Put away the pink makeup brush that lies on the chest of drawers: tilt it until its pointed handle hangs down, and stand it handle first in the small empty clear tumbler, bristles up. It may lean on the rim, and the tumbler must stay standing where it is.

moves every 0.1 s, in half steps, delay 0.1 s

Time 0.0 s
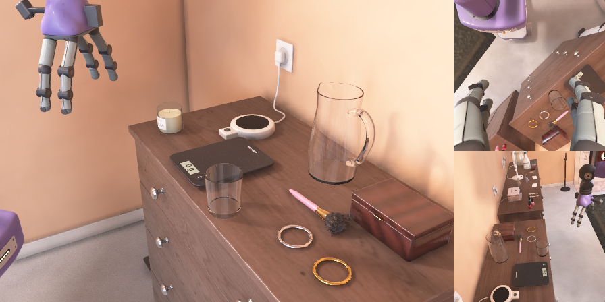C529 R439567435500600500528500596126t518426647i518574647m482574647r482426647e360500409

hold
R512502503t500506500i500494500m500494500r500506500
R532506505500504500500t500512500i500489500m500489500r500511500
R554512507501506498500t500511500i500489500m500489500r500511500
R569516509502508497500t500509499i500490499m500490499r500510499
R583520513501512494500t500506500i500489500m500489500r500511500
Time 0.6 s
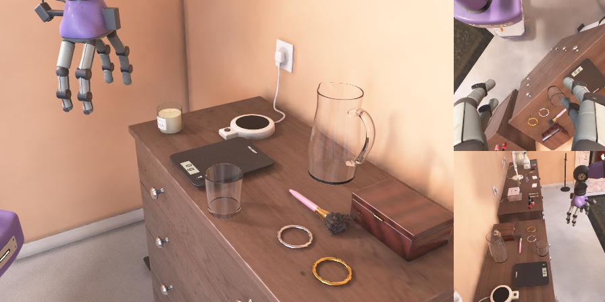C529 R449569436501600501532499595105t518439647i518561647m482561647r482439647e370501411

R598526516504516490500t500505500i500489500m500489500r500511500
R606532515506520487500t500505500i500488500m500488500r500512500
R607536516508524484500t500507500i500489500m500489500r500511500
R609538517510524483500t500508500i500489500m500489500r500511500
R606540518511526481500t500508500i500488500m500488500r500512500
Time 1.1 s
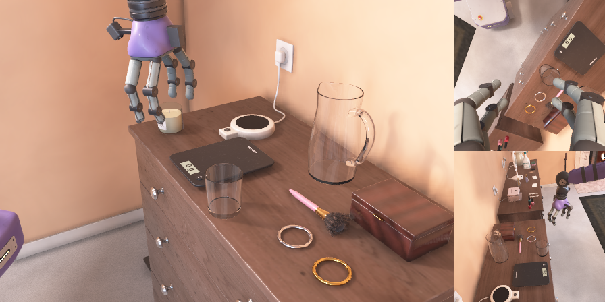C529 R475577440511599504547491588081t518448647i518545647m482545647r482455647e387505416

R604546517511528481500t500509500i500488500m500488500r500512500
R602550518514528481500t500509500i500494500m500494500r500506500
R603554516516528482500t500509500i500495500m500495500r500505500
R600558517515528483500t500511500i500496500m500496500r500504500
R595564518514526485500t500503500i500493499m500493499r500507499
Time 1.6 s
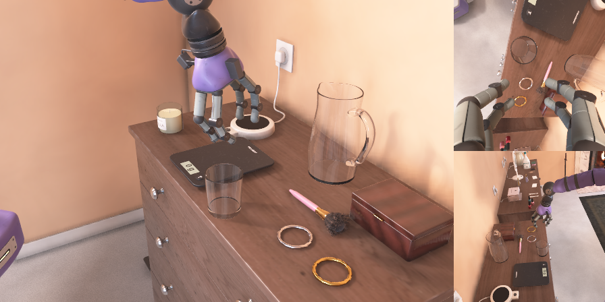C529 R508592445530595511567471569052t518464647i518532647m482532647r482468647e409516420

R591570520515524488500t500512498i500479495m500479495r500521495
R586574517511522493500t500504500i500500499m500500499r500500499
R577578516509520496500t500510498i500493498m500493498r500507498
R562574517508516498500t500498501i500510502m500510502r500490502
R546564514504512500500
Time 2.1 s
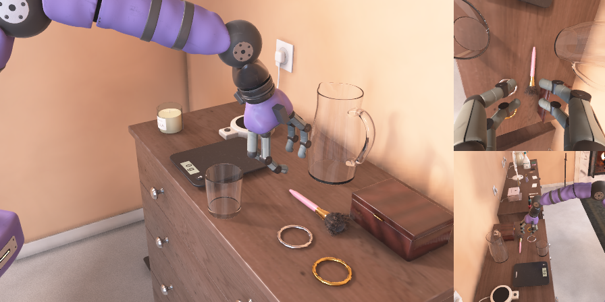C529 R528611449537592513576462552033t518474646i518523645m482523645r482477645e425530424

R534554509504508500500
R523544509503504499500
R512526503501504498500
hold
hold
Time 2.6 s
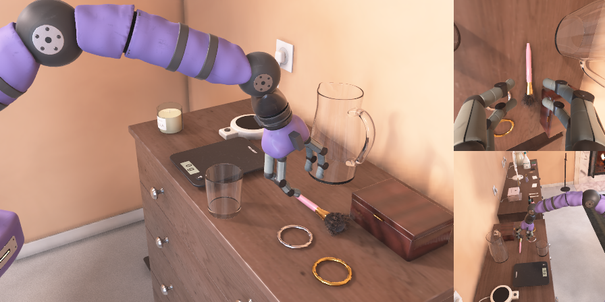C529 R536623451537592513580461546044t518470647i518530646m482530646r482470646e434542427

hold
R500502500t500501499
R509510496t500502500i500499500m500499500r500501500
R520518491t500506499i500493499m500493499r500507499
R527530486t500502500i500498500m500498500r500502500
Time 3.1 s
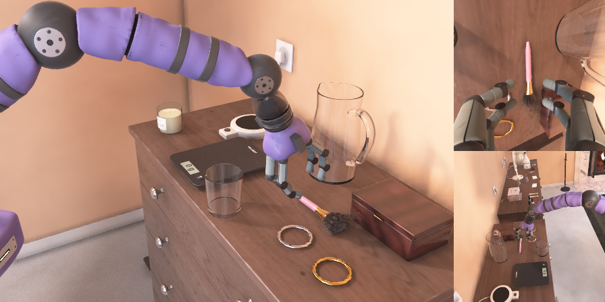C529 R538625450537592513580461546040t518472646i518528646m482528646r482472646e436545426

R529534487t500503500i500496500m500496500r500504500
R529540492t500508499i500490498m500490498r500510498
R526542495t500500501i500500501m500500501r500500501
R522538499
R515530502t500501500i500500501m500500501r500500501
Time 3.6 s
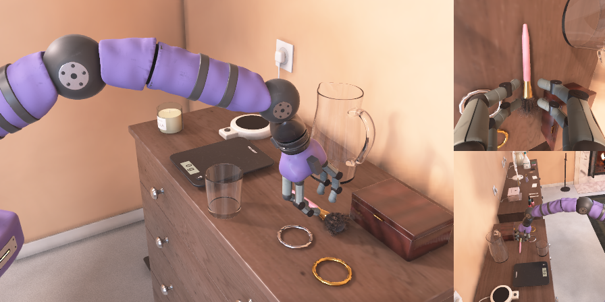C529 R545636448537592513580461547032t518476647i518524646m482524646r482476646e442557426

R510522504t500506500i500495500m500495500r500505500
R506518501
R500510500t500505500i500495500m500495500r500505500
R493506496t500505500i500495500m500495500r500505500
R495504497t500505500i500495500m500495500r500505500
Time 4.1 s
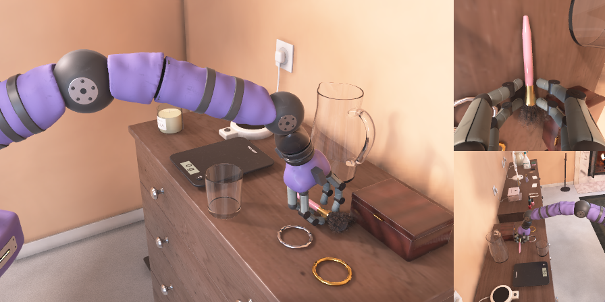C529 R546640448538592513579461546018t518484646i518518647m482518647r482482647e443560426

R498504499t500504500i500495500m500495500r500505500
R500504500t500505500i500495500m500500499r500500499
R500504500t500502500i500495500m500500499r500499500
Rt500502499i500496498m500493498r500505498
Rt500506497i500488495m500485495r500513496
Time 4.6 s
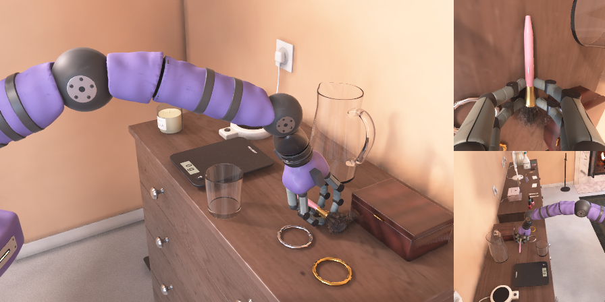C529 R546640448538592513579461547010t518488647i518514647m482519647r482483646e443560426

Rt500512494i500482491m500478492r500520492
Rt500513494i500481491m500478491r500521491
R498500499
R494488499497500501500
R488470497493500500500
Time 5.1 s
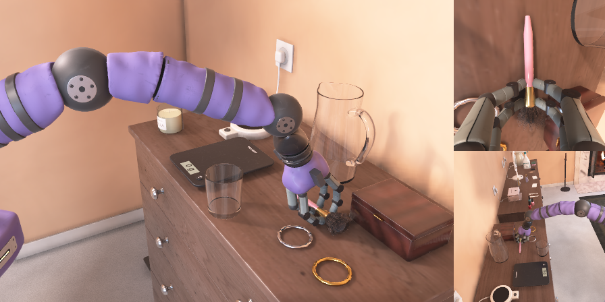C529 R546640448538592513579461547007t518489646i518512646m482516646r482485646e443560426

R480450497488502497500
R473440498480504495500e463446541
R464428497471506494500e453442558
R458420500464508494500
R451416503456510495500
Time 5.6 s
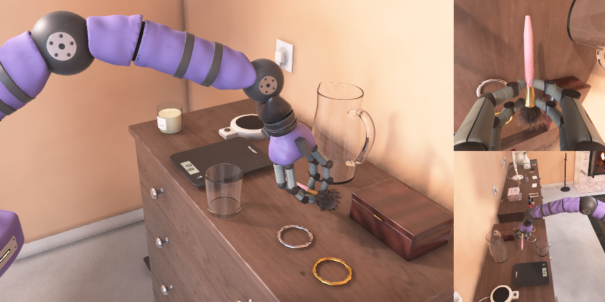C529 R539625447541591494580467551007t518489646i518512646m482516646r482485646e435548434

R448418508451512491500
R446422512450514490500
R443428512449514492500
R444438515450516493500
R444444519451518491500
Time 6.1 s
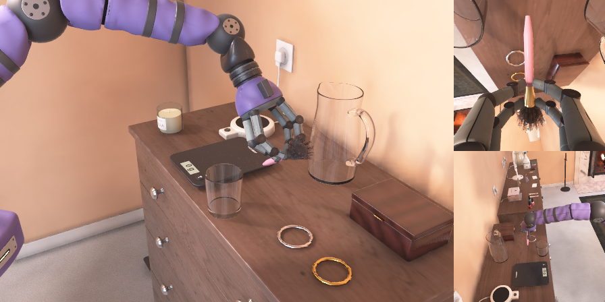C529 R524603448544576451584485552007t518489646i518512646m482516646r482485646e419540454

R442452523451518489500
R440460522452518490500
R443470521457518490500
R446478519461518490500
R449488514467514492500
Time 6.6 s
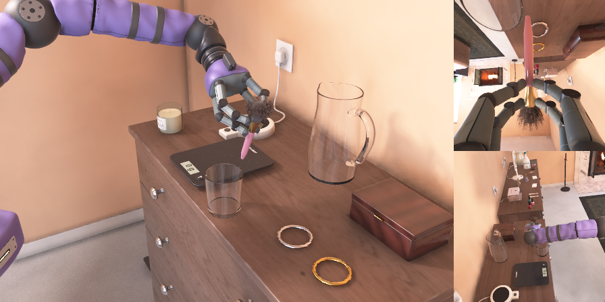C529 R508591453538544419591497541007t518489646i518512646m482516646r482485646e409548472

R454496510474512493500
R460500504482510496500
R468506502487506499500
R481504500
R496502500498502499500
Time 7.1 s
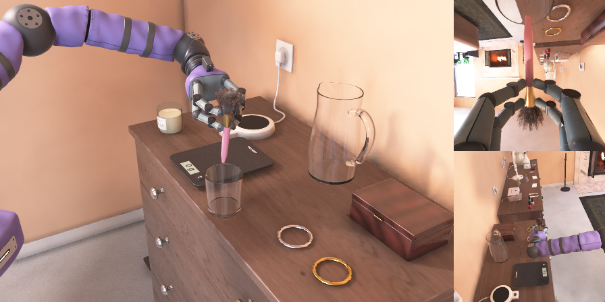C529 R497590454533526409594500534007t518489646i518512646m482516646r482485646e403554480

hold
hold
R497512501
R500528500
R500538500
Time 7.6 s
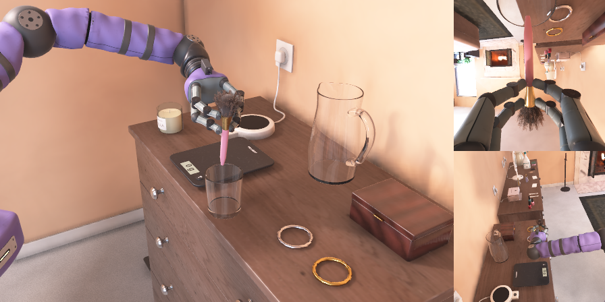C529 R497592454532525409594500533007t518489646i518512646m482516646r482485646e403555480

R500544500
R500548500
R500552500
R500548500e503530511
R500542500
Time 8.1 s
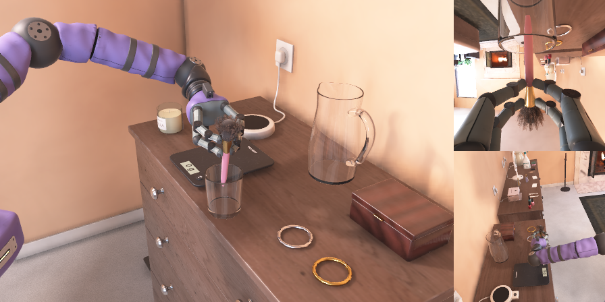C529 R497605454532525409594500533007t518489646i518512646m482516646r482485646e404561482

R500536500m500480492r500521491
R500530500
R500522500
R500516500
R498508499
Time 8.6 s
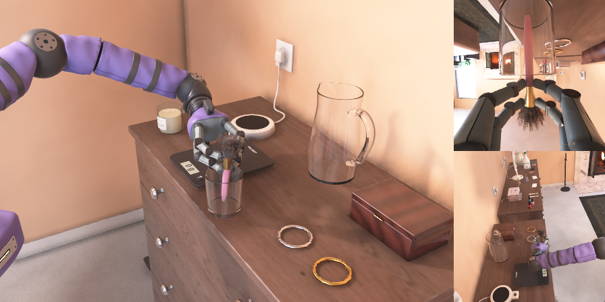C529 R497614454532525409594500533007t518489646i518512646m482517646r482485646e405567484

hold
hold
hold
R499498502t500509496i500487495m500484495r500516494
R500498504t500503498i500495498m500495498r500506498
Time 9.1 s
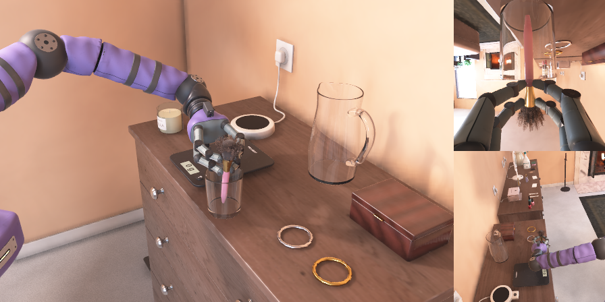C529 R497614454532525409594500533007t518489646i518512646m482517646r482485646e405567484

R499498506t500499500i500501500m500501500r500499500
R497496505m500500499
R495492511m500500499
R493488519t500499500i500501500m500501500r500499500
R491482527t500495500i500505500m500504500r500496500
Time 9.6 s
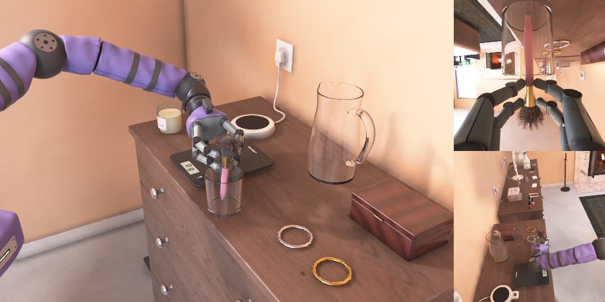C529 R496613457532525409594500533011t518487646i518515646m482519646r482483647e405567484

R487476532t500487500i500512500m500511500r500488500
R486468538t500483500i500516500m500515500r500485500
R484462542t500482500i500518500m500517500r500482500
R483456543t500482500i500518500m500517500r500482500
R483454543t500482500i500518500m500518500r500482500
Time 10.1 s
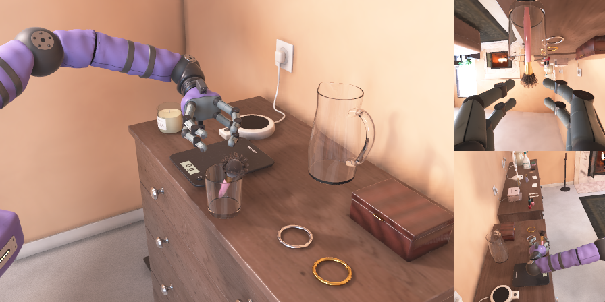C529 R493605467532526409594500533049t518467646i518532646m482535647r482466647e403566485

R486456538t500482500i500519500m500518500r500482500
R487460532t500483500i500519500m500519500r500482500
R492466525t500483500i500519500m500518500r500481500
R493472519t500483500i500518499m500518499r500481499
R496484510t500484500i500516499m500513499r500486499
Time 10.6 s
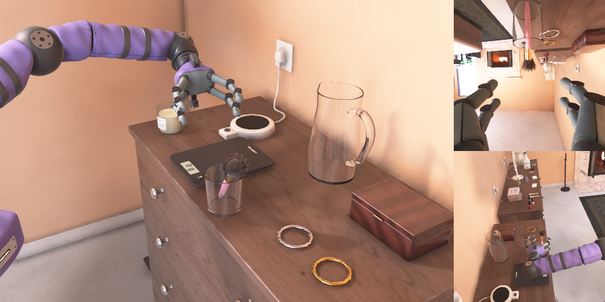C529 R490594476532526409594500533107t518438647i518561647m482564647r482437647e403566485

Rt500492500
Rt500496500
hold
Ri500500501
hold
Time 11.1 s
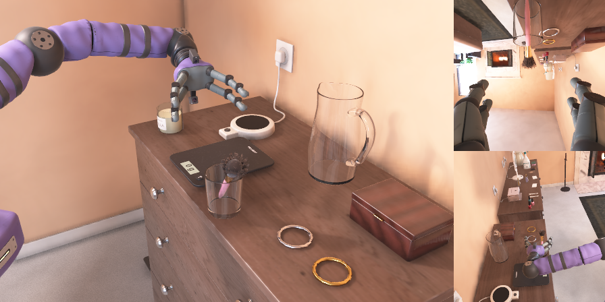C529 R489593477532525409594500533126t518426647i518575646m482574646r482426646e403566485

hold
hold
hold
hold
hold
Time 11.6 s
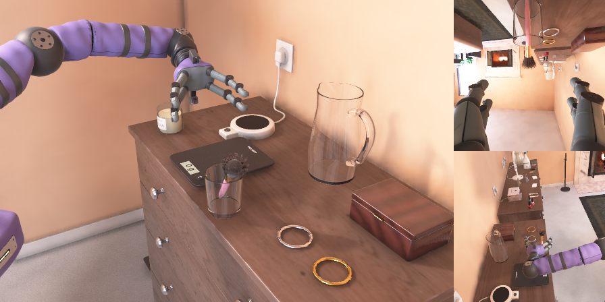C529 R489593477532525409594500533126t518426647i518574647m482574646r482426646e403566485

hold
hold
hold
hold
hold
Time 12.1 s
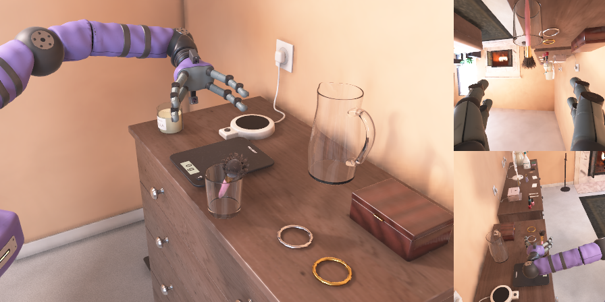C529 R489593477532525409594500533126t518426647i518574647m482574646r482426646e403566485

hold
